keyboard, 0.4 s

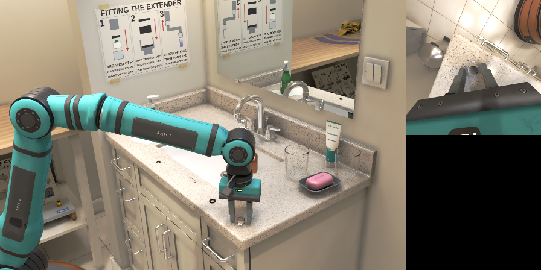R 65 717 1018, 0 100 0, -97 0 23, 36. Base. Camera 733, -2 41 91, 100 6 0

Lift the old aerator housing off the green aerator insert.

> f1 x6
